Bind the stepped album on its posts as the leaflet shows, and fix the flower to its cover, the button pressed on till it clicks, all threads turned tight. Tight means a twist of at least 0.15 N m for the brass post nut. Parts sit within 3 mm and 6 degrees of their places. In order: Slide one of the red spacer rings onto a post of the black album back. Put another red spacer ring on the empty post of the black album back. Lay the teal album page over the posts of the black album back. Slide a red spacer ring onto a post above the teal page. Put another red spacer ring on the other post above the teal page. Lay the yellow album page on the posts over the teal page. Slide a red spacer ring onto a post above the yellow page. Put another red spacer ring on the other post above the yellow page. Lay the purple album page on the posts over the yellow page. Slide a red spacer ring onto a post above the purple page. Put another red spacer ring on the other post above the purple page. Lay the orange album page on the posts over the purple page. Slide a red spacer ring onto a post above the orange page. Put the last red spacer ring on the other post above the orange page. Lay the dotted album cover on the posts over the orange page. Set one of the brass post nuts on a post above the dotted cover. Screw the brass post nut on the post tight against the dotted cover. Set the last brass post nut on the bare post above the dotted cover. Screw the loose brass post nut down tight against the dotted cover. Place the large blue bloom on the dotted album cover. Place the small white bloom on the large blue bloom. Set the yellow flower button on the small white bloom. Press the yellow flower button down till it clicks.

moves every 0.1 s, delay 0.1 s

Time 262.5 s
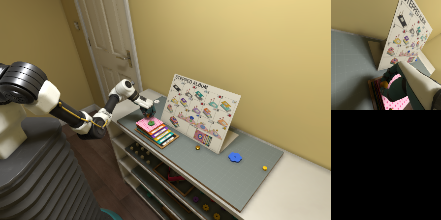C534 R458676491500600501599500484012t513530624i523556625m506558625r490543556l478541551e406636420

R497500500499554500500
R497500500499545500500
R497500500500534501500t505518495i498489496m500490496
R498500500501528501500
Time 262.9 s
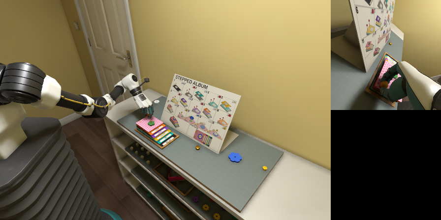C534 R458676491501600500562499422012t512531624i523556625m506559625r490543556l478541551e407622439

R498501501501525501500
R498500501500518501500
hold
hold
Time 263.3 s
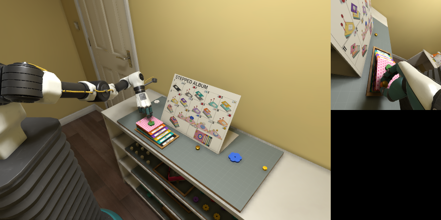C534 R458676491500600499532499405012t513531624i524557625m506559625r490543556l478541551e410608449

R498500501501500500500
hold
hold
R498499501501496500500t503510498i498493498m500494498
R498497500501490500500t500501500i500499500m500499500
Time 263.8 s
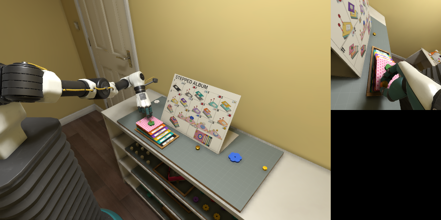C534 R458676491500600499532499405012t513531624i524557625m506559625r490543556l478541551e410608449

R498496499501478501500t500498500i500502500m500502500
R498497500501468501500t499497500i500503500m500504500
R498498499501460500500t500494499i500509499m500507499r500499502l500499501
R499498499501453500500t501496500i500509499m500507500l500499503
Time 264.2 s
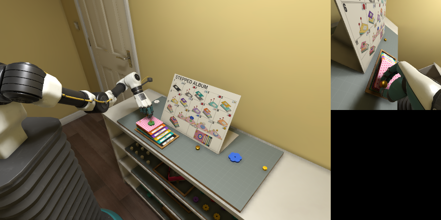C534 R458676492500600500567500426021t513527624i524562626m506564625r490543557l478541551e407624437

R499498499500449500500t501499500i499507499r500498506
R499498499500448499500i499502500m500501500r500499504l501499506
R499498499500448499500t501502500i500499500l501500504
R499499499500448500500m500499500r500500502
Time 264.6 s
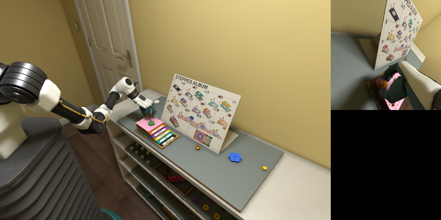C534 R458676491500600500598500482027t514525624i524568625m506568625r490541562l478540556e405635423

R500498499500448500500r500500502l500500502
R499498499501448500500r500500502
R499498499501447500500r500500502
R499498500500448500500r500500502
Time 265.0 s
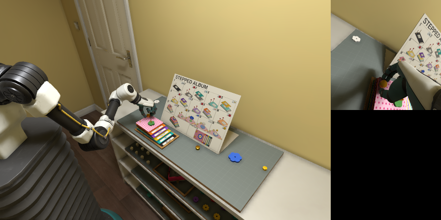C534 R458676491500600500584500554026t515526624i524567625m506567625r490541564l478540559e411641404

R499498500500448501500l501499501
R499499500500448501500r500499501
R500499500500448501500
R500498500500451501500
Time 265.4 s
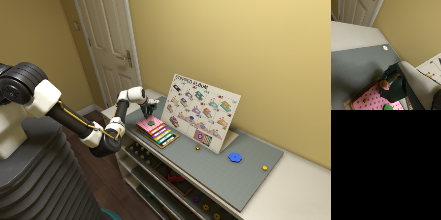C534 R458676491501600499524500597026t515526624i524567625m506567625r490540566l479539560e427637392

R500498500500454501500
R500498500500455501500
R500498501500454501500
R500497500500453501500
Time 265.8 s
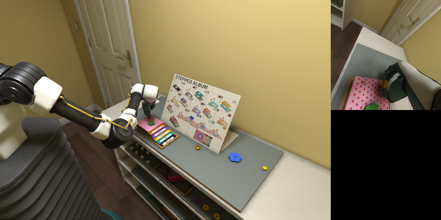C534 R458676491501600500459501591026t515526624i524567625m506567625r490540566l479539560e440628395

R499498500500452501500
R499498500500453501500
R498497500499458501500
R498497500499462500500
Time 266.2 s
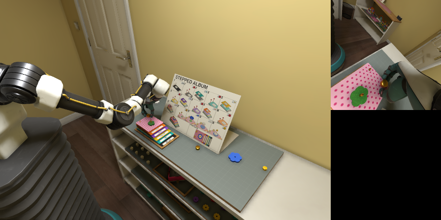C534 R458676491500600500411500546026t515526624i524567625m506567625r490540566l479539560e439621413

R498497499500474500500
R498497498500488500500
hold
hold
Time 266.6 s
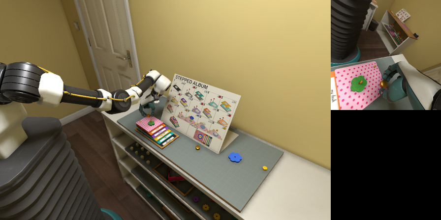C534 R458676492500600500402500518026t515526624i524567625m506567625r490540566l479539560e436614429

hold
hold
hold
R498497499
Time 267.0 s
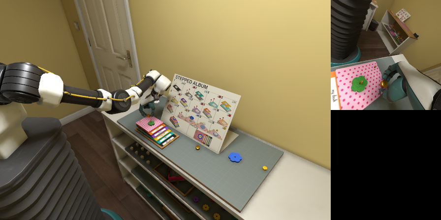C534 R458676491500600500402500518026t515526624i524567625m506567625r490540566l479539560e435614429

hold
R498498498
R498498498
hold
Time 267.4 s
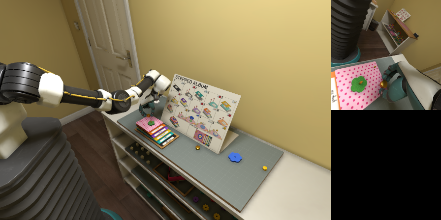C534 R458676491500600500402500518026t515526624i524567625m506567625r490540566l479539560e435614429

hold
Rt500505500i500496500m500495500
R499498498500501500500
Rt500505500m500495500
R499498499500501500500t500499500i500496501m500495500
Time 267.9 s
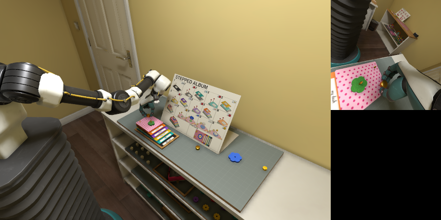C534 R458676491500600500402500519019t515530625i524564625m506563625r490540566l479539560e435614428

R498498499500501500500t500499500m500499500
R499498499500504500500i500495500m500500499
R500499498500517499500i499493499
R500499498500532499500t501503499i499498499m500499499
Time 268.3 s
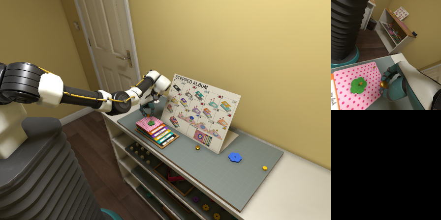C534 R458676492500600500403500524018t515528625i524560626m506562625r490540566l479539560e436615428

R500499498501541500500t501509498i499495498m500496499r500500499l500500499
R500498499501545500500t502515496i498493497m500493498r500500497l500500498
R499498499501547500500t502518494i498489496m499490496l501500497
R499498500501547500500m499490496r500500497
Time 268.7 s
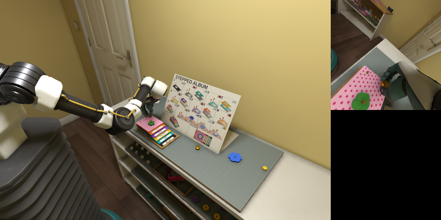C534 R458676491500600499432501573013t515532624i524559625m506562625r490540564l479539558e440623408

R499498500501547500500r500500497l501501497
R499498500500546500500r500500497
R498498500500547500500t501511497i498493498m500494498r500500497l500500498
R499498500500547500500r500501497l500500498
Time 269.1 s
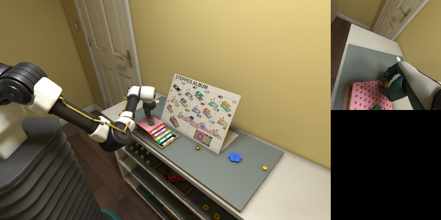C534 R458676491500600499492501600012t515532624i524558625m506561625r490540560l479540555e438630392

R499498500500549499500t501513496m500493497l500500498
R499498500500551499500t502515495i498491497m500492496r500501498l500501498
R499498500500553499500t502517494i498490496m500491496r500501498
R499499499500555500500l500501499
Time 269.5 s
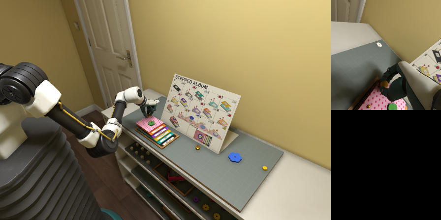C534 R458676491499600500559500581012t514532624i524558625m506561625r490541558l479540552e423639393

R499499499499556500500r500501499l500501499
R499498500499556499500r499501499
R499498500499555499500
R499498499499556500500
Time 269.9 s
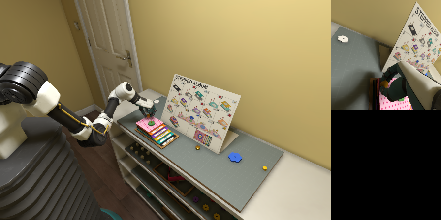C534 R458676491500600501600500504012t514532624i524558625m506561625r490542556l478541551e406639414

R499498499499556500500
R499498499499554500500
R499498499500551500500t502511497i498494498m500494497r500501499l500501499
R499498499500549500500t502514496i498493498m500492497
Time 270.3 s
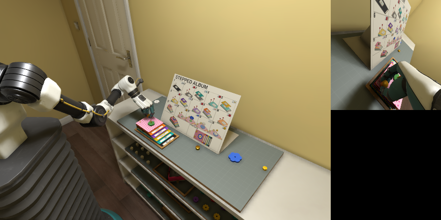C534 R458677491500600500580500440012t514532624i524558625m506561625r490542556l478541551e405630430

R498497499500533500500t503516495i498492497m500491496r500501500
R498497499500514500500t502514496i498492497m500492497
Rt502511497i498493498m500493497
hold
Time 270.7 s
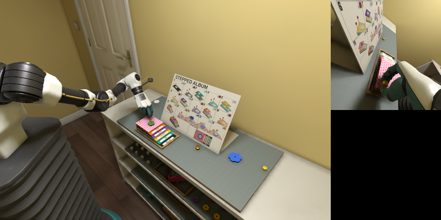C534 R458676491501600500551499414013t515532624i524558625m506561625r490543556l478542550e408618442

hold
R499497499500496501500t501507498i499496498m500496498
R499496499500489501500t500501500i500499500m500499500
R499496499500473500500t500498500i500502500m500502500
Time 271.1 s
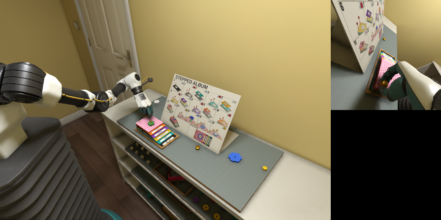C534 R458676491500600500555500416014t515531624i524559625m506561625r490543556l478542550e408619441

R499497499501458500500t499497500i500504500m500504500
R498498498501450500500t499496500i500504500m500505500
R499498498500446500500i500503500
R499498499500445499500t500499500i500503500
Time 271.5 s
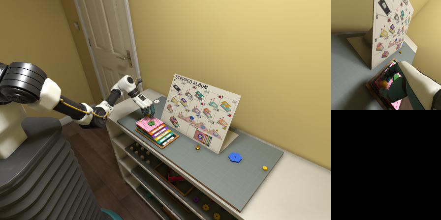C534 R458676491499600500596501471023t515527624i524564626m506566625r490543556l478542550e405635423

R500498500500445499500i500503500r500499502l500499501
R499499499500445500500r500497503l500499503
R499499499500445500500r500498506l501498506
R499498499501446500500r500499504l501499504
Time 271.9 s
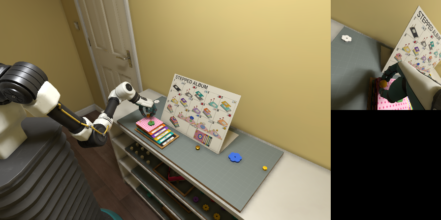C534 R458676491500600499592501539025t515527624i524566626m506567625r490541558l478541552e409640408

R499498500501446501500l501498504
R499498500500446501500r500500502l501499503
R499498500500448501500
R500499500500450501500r500500502l500500502
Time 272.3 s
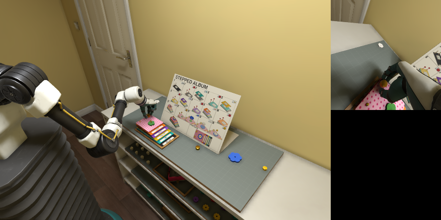C534 R458676491501600499539501592025t515527624i524567626m506567625r490540563l479539558e424638393

R500499500500453501500r500500502
R500498500500454501500r500500502l500500501
R500498500500455501500r500500502
R500497500500454501500
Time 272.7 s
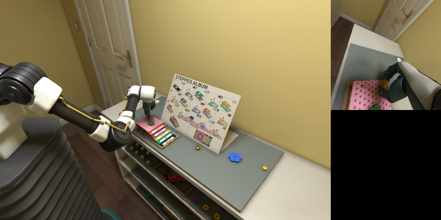C534 R458676491501600499472501596025t515527624i524567626m506567625r490540565l478539559e438630393

R500498500500453501500
R500498500500451501500
R498498500500453501500
R498497500500457500500
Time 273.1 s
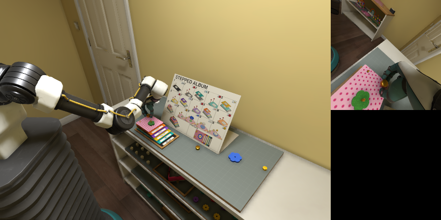C534 R458676491500600500414500551025t515527624i524567626m506567625r490540566l478539559e439621414

R498497500500462500500
R498497499499476500500
R498497498499490500500
hold
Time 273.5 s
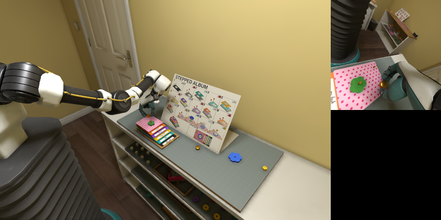C534 R458676492500600500402500518025t515527624i524567626m506567625r490540566l478539559e436614428

hold
hold
hold
R498498500500501500500t500505500i499493500m500495500
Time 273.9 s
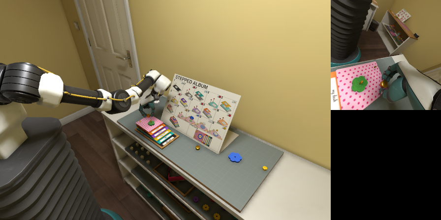C534 R458676491500600500402500517025t515527624i524567626m506567625r490540566l478539559e435614429

hold
R498498499500501500500t500505500i500493499m500495500
R498498498500501499500t500499500i500497499m500495500
R499498498500502499500i500498499m500495500
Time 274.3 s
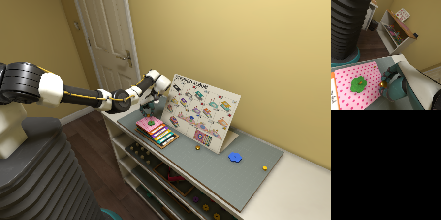C534 R458676492500600500402500518017t515529625i524561626m506562625r490540566l478539559e435614429

R499498499500504500500t501503499i499498499m500499499
R500499499501517500500t501511498i499495499m500498498r500500499l501500499
R500499499501531500500t502517496i499493498m500495497r500500497l501500497
R499499497500539500500t501517495i499492497m500494497
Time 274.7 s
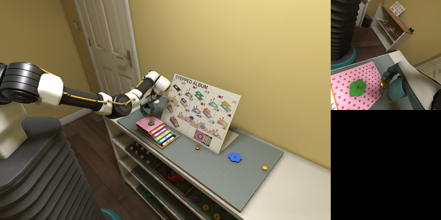C534 R458676492500600500406500535015t514531624i524561626m506560625r490540565l479539559e437616424

R498499498500543500500t503516495i498490497m499493497r500500497l501500497
R498499498500546500500t504518494m499491496r500500497l501501497
R498499499501547500500i498490497
R498499499501547500500r500500497l500500498
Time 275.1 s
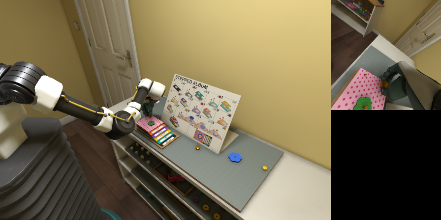C534 R458676491500600499444501583013t513532624i524560626m506560625r490540561l479540555e441625403

R498499499501547500500t505518494l500500498
R498499500500546500500r500501497l500500498
R498499500500547499500
R499499500500549499500
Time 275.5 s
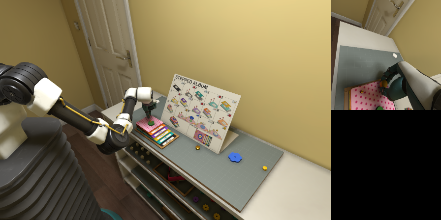C534 R458676491499600500506500600013t513532624i524560626m506559625r490541558l479540552e436632391

R499499500500552499500t505518494m500492497r500501498l500501499
R499499500499554499500
R499499500499556499500
R498499501499556499500i498489496r499501499l500501499
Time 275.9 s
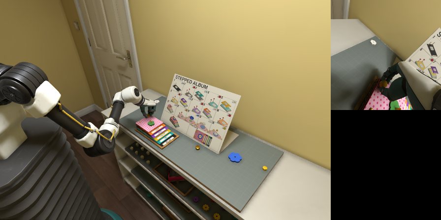C534 R458676491499600500572500569013t514532624i524560626m506559625r490542556l479541551e419640396

R498499501499556499500
R499499501499555500500
R499499501499556500500
R499499501499556499500
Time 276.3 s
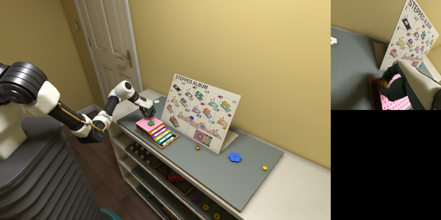C534 R458676491499600501599501487012t514531624i525559625m506558625r490542556l478542551e406637418

R498499501499555499500
R498498501499553500500
R499498501499549501500
R499498500499535500500
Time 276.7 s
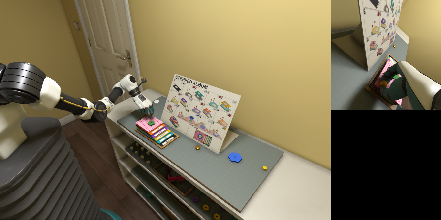C534 R458676491500600501570501429012t513531624i525559625m506559625r490542556l478542551e406627433

R498498499499517500500
R498498499t506517495i498491497m500494497r500501500
Rt506518494i497490497m499493497
Rt506519494
